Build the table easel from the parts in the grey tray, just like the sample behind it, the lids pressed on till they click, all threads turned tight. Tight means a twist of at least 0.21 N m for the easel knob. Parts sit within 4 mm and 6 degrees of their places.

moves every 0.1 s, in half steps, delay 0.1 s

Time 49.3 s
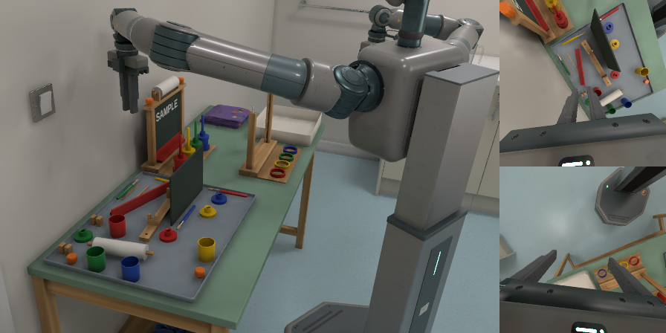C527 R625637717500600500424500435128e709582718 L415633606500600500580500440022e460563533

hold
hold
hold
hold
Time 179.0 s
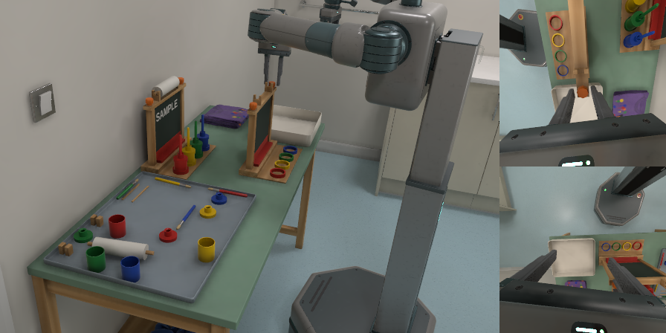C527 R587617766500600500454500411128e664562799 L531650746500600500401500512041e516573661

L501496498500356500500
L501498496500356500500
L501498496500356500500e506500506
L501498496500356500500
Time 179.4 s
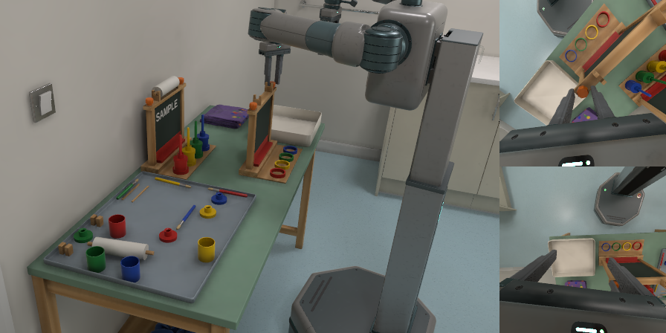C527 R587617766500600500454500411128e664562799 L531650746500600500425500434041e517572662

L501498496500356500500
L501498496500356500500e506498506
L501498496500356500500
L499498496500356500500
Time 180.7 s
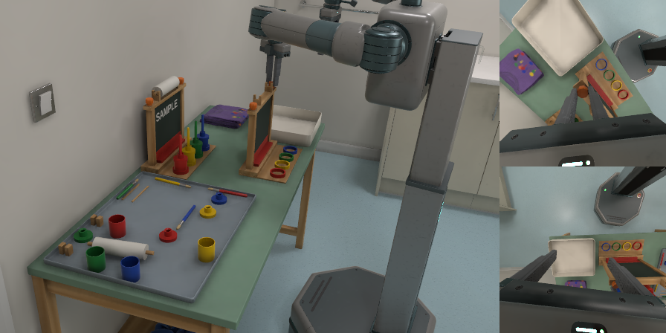C527 R587617766500600500454500411128e664562799 L531650746499600500568500426028e517571662

L501498496500628500500
L501498496500640500500
L501498496500644500500e502506501
L501498496500644500500
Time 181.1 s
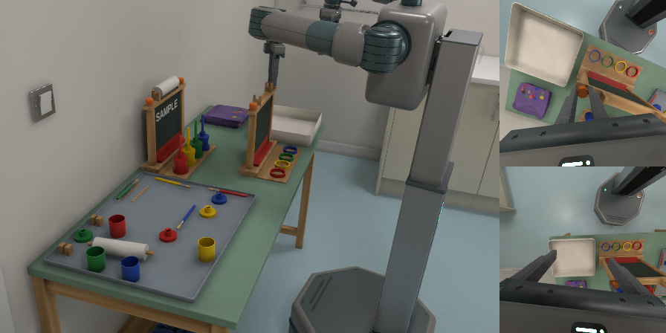C527 R587617766500600500454500411128e664562799 L531650746499600500513500401028e517572662

L501498496500644500500
L501498496500644500500e504506506
L501498496500644500500
L501498496500644500500
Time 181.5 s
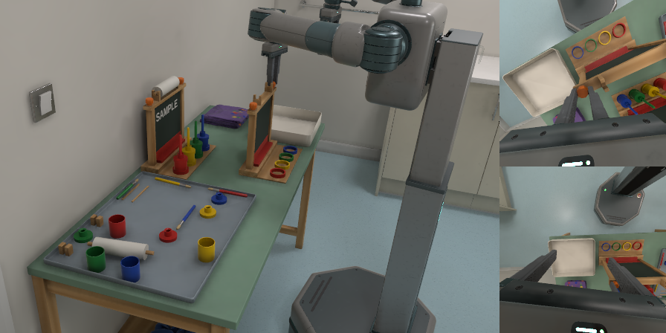C527 R587617766500600500454500411128e664562799 L531650746500600501434500425028e516573661

L501498496500644500500e505504508
L501498496500646500500
L501498496500646500500
L501498496500644500500
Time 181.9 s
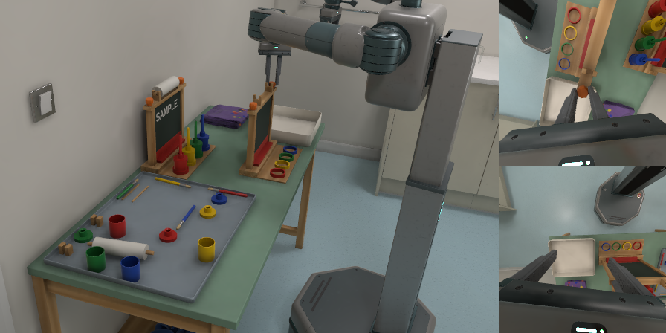C527 R587617766500600500454500411128e664563799 L531650746500600501400500499028e516573661

L501498496500644500500e508506507
L501498496500644500500
L501498496500644500500
L501498496500644500500e507504505
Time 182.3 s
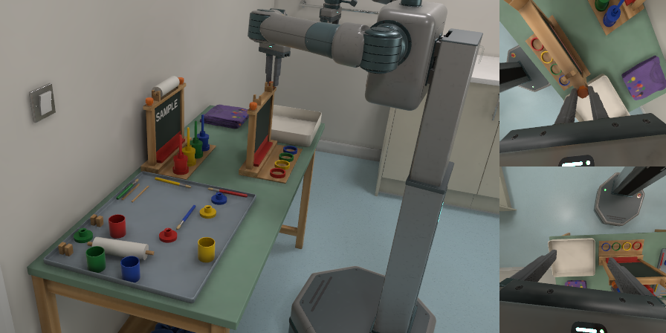C527 R587617766500600500454500411128e664561799 L531650746501600500433500575028e516574661

L501498496500644500500
L501498496500644500500
L501498496500644500500e507502509
L501498496500644500500
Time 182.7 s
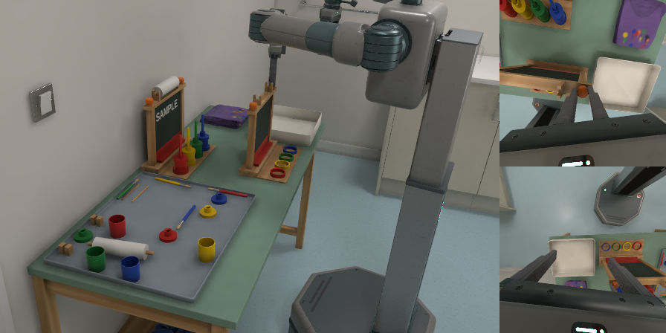C527 R587617766500600500454500411128e664561799 L531650746501600500511500599028e517574662

L501498496500646500500
L501498496500646500500e507504505
L501498496500644500500
L501498496500636500500
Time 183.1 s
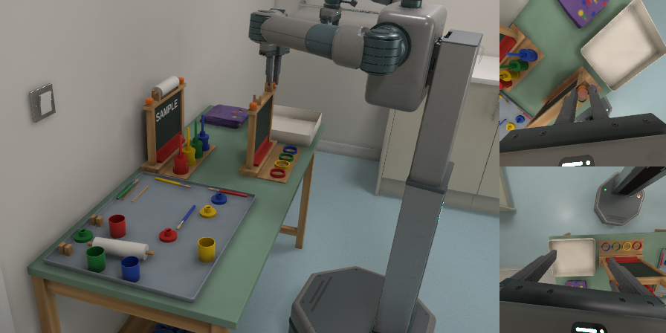C527 R587617766500600500454500411128e664562799 L531650746500600499582500557028e517575662

L501498496500596500500
L501498496500552500500
hold
hold
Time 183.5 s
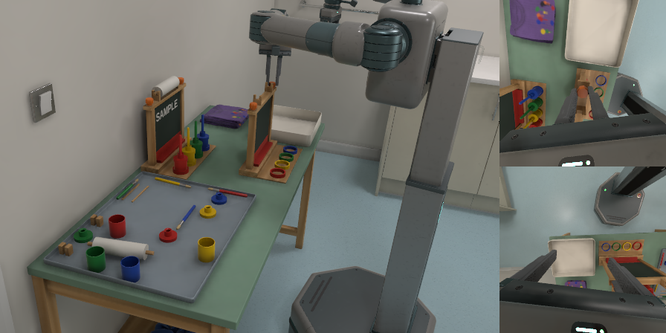C527 R587617766500600500454500411128e664561799 L531650746500600499600500498028e517575662

hold
L501498496500500500513
hold
hold
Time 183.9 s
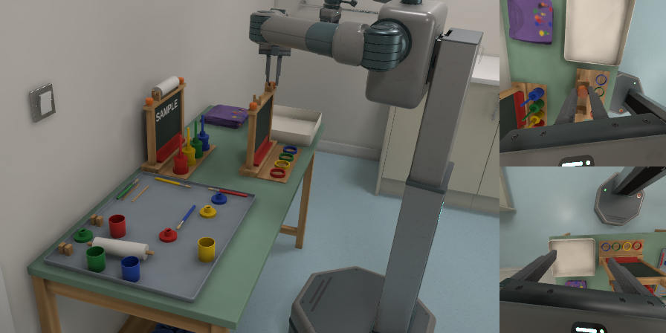C527 R587617766500600500454500411128e664561799 L531650746500600499600500497029e517575662

hold
L501498496500492500500
L501498496500454500500
L501498496500408500500
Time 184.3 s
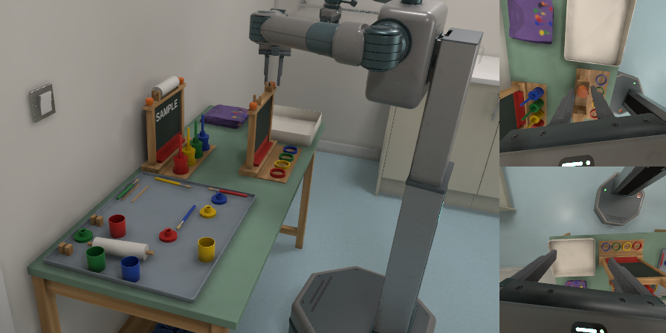C527 R587617766500600500454500411128e664561799 L531650746500600499600500499041e517575662

L501498496500374500500e504504501
L501498496502360501500
L501498496502356501500
L501498496500356500500e504502506
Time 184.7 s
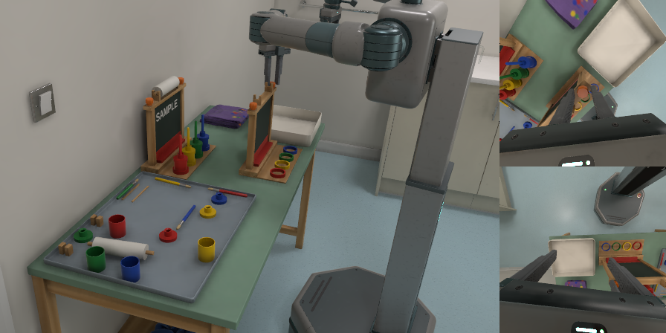C527 R587617766500600500454500411128e664561799 L531650746500600499577500564041e517576662

L501498496500356500500
L501496498500356500500
L501496498500356500500e505502504
L501498496500356500500
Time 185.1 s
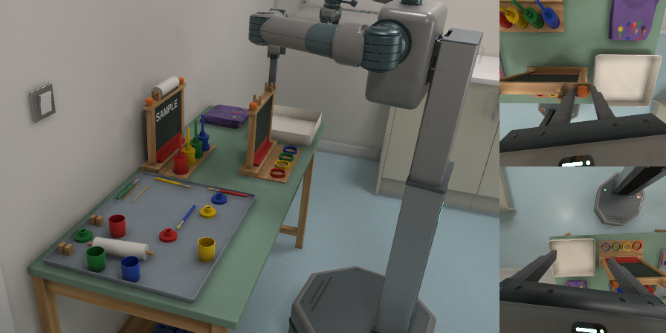C527 R587617766500600500454500411128e664561799 L531650746500600500503500600041e517576662

L501498496500356500500
L501500496500356500500e504500506
L501498498500356500500
L501496498500354500500
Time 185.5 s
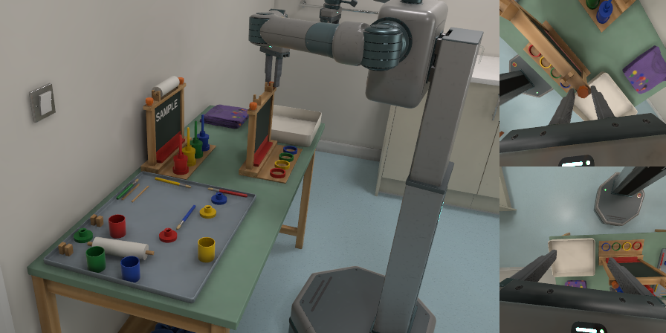C527 R587617766500600500454500411128e664561799 L531650746500600500427500569041e517576661

L501496496500356500500
L501496496500356500500e505502504
L501498496500356500500
L501498496500356500500
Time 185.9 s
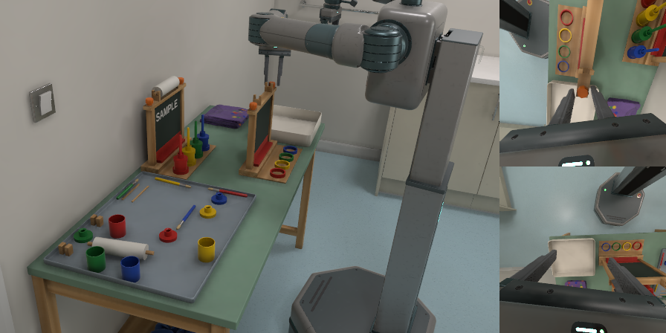C527 R587617766500600500454500411128e664561799 L531650746500600500400500491041e516576661

L501500496500356500500e506506502
L501498496500356500500
L501498498500356500500e506502502
L501498496500356500500
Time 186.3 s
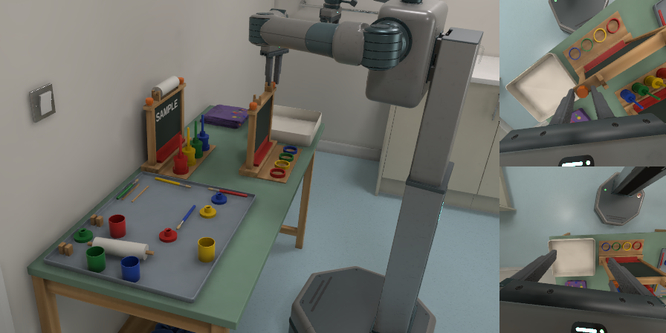C527 R587617766500600500454500411128e664560799 L531650746500600500441500419041e517576661

L501498496502356501500e503500503
L501496496502356501500
L501496496500356500500
L501498496500362500500e507506505
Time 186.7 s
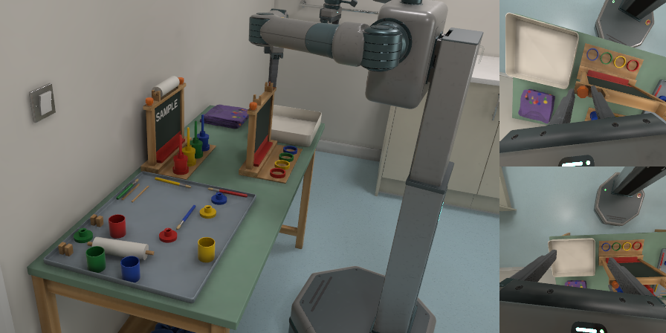C527 R587617766500600500454500411128e664561799 L531650746499600500521500402041e517577662

L501498496500402500500
L501498496500448500460
hold
hold
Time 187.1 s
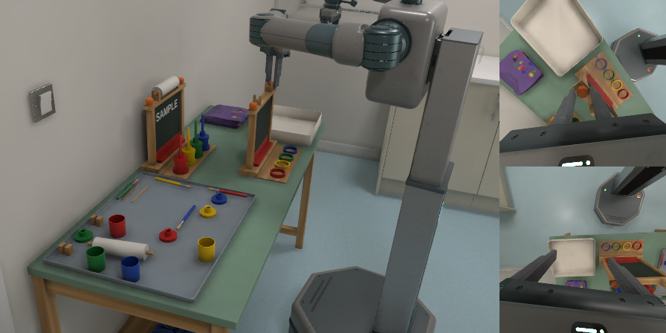C527 R587617766500600500454500411128e664561799 L531650746499600499568500427028e517577662

hold
L501498496502508501500
L501498496502548501500
L501498496500594500500
L501498498500630500500e504498501
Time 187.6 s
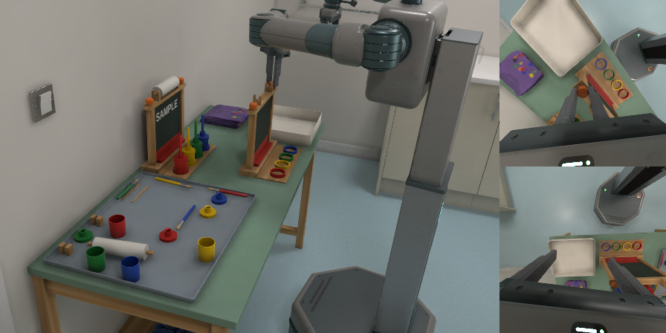C527 R587617766500600500454500411128e664561799 L531650746499600500563500423028e517577662

L501498498500644500500
L501498498500646500500
L501498496500646500500e502496501
L501498496500644500500
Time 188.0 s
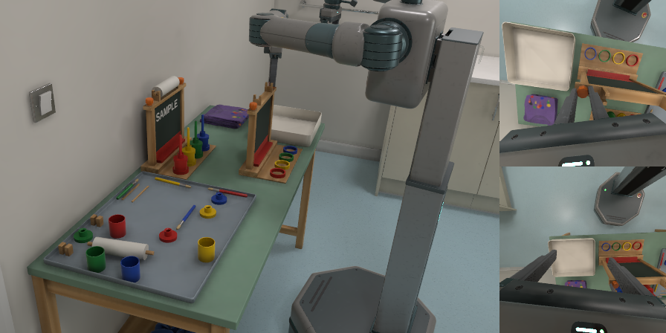C527 R587617766500600500454500411128e664561799 L531650746499600500490500401028e517577662

L501498496500644500500
L501498496500642500500
L501498496500640500500e504500506
L501496496500640500500
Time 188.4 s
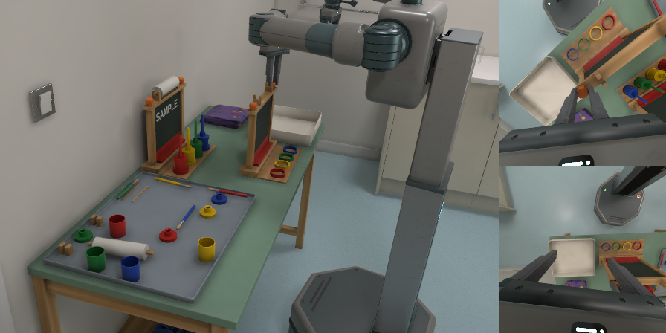C527 R587617766500600500454500411128e664561799 L531650746500600500419500442028e517577661

L501496496500640500500
L501496496500640500500e505498504
L501496496500640500500
L501496496500640500500
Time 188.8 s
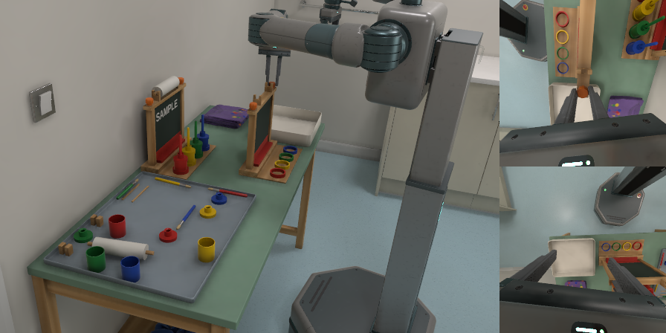C527 R587617766500600500454500411128e664561799 L531650746500600501402500519028e516576661

L503496497500640500500
L503496497500640500500e507502509
L501496496500642500500
L501496496500642500500e505496504
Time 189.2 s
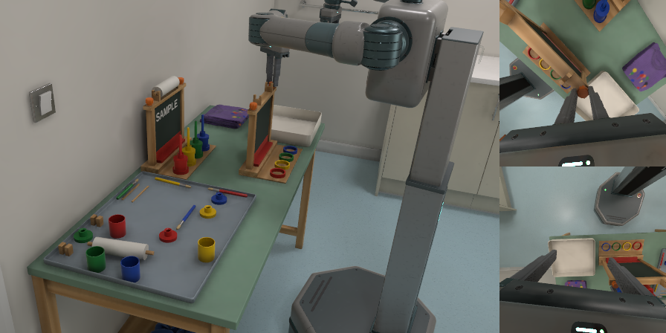C527 R587617766500600500454500411128e665560799 L531650746500600500447500585028e517576661

L501496496500644500500
L501498496500628500500
L501498496500586500500
hold
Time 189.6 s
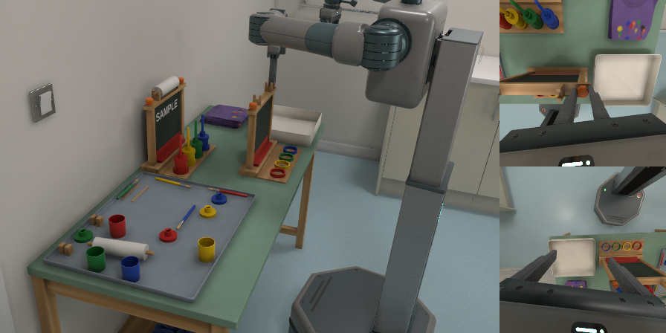C527 R587617766500600500454500411128e664561799 L531650746500600500524500597029e517576662

hold
hold
hold
L501498496500502500516
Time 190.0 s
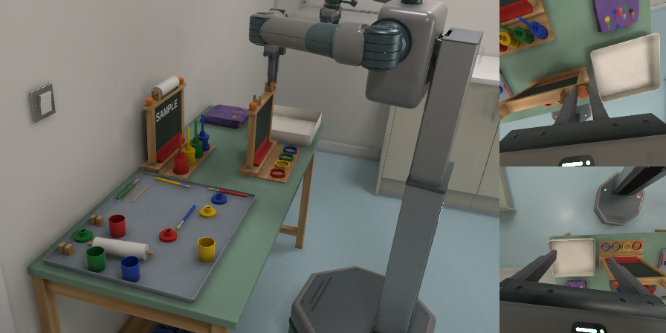C527 R587617766500600500454500411128e664561799 L531650746500600500540500592028e517576662

hold
hold
hold
L501492496
L501476496
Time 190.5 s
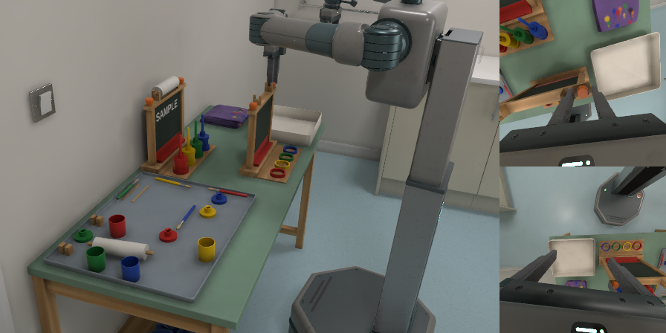C527 R587617766500600500454500411128e664561799 L531650746500600499541500591044e517576662

L499454491e497470497
L492432482500494500500
L478428460501482503500
L459444426501466503500
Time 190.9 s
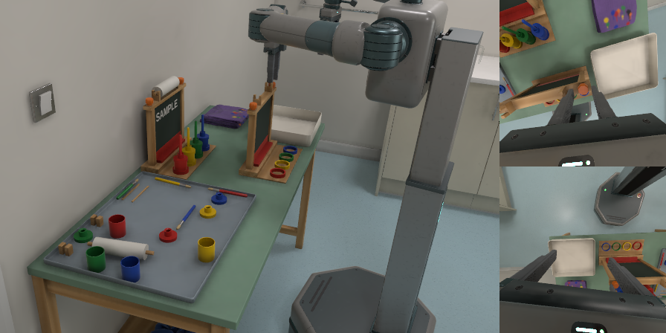C527 R587617766500600500454500411128e664560799 L531644745500600500540500592044e516572661

L440468391501452503518e423478406
L423484366501442503500e412484379
L415492352501434503500e414488367
L413492347501432504500e422490359
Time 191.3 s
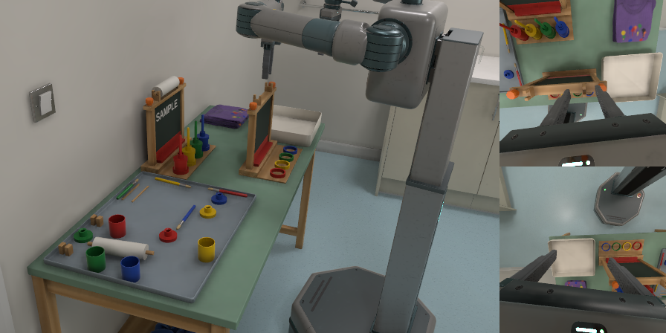C527 R587617766500600500454500411128e664562799 L523637730498600500517500598062e504567646

L416494346501430504500e432494358
L416496346502430505500e441496351
L415500348503430503500e451502348
L413508347503430503500e460506345
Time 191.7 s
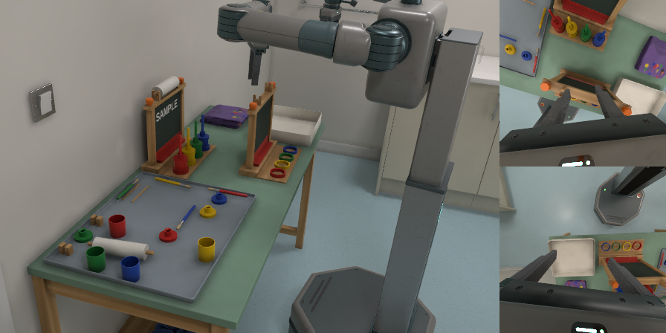C527 R587617766500600500454500411128e665561799 L508636705495600501477498597062e492565621

L413520347503430503500e472512349
L414534350505430504500e481522348
L417546353505430504500e491528350
L418552355507430505500e499530355
